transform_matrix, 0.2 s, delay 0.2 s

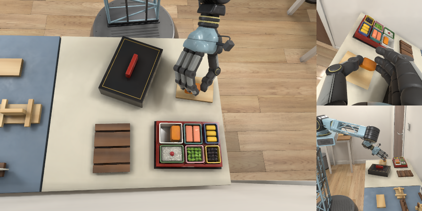R 686 130 77, 74 -18 -65, 9 -93 37, 32, tips 0 -29 176, 30 26 178, 0 26 178, -30 30 178. Camera 939 -83 703, -31 12 -94, 16 98 7
matrix: 0.667 0.088 0.740 0.686 0.327 -0.927 -0.185 0.130 0.670 0.365 -0.646 0.077; gripper: 0.032; thumb: 0.000 -0.029 0.176; index: 0.030 0.026 0.178; middle: 0.000 0.026 0.178; ring: -0.030 0.030 0.178

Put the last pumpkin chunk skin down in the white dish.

matrix: 0.459 0.478 0.749 0.717 0.576 -0.802 0.159 0.101 0.676 0.359 -0.643 0.101; gripper: 0.029; thumb: 0.000 -0.027 0.175; ring: -0.030 0.026 0.178
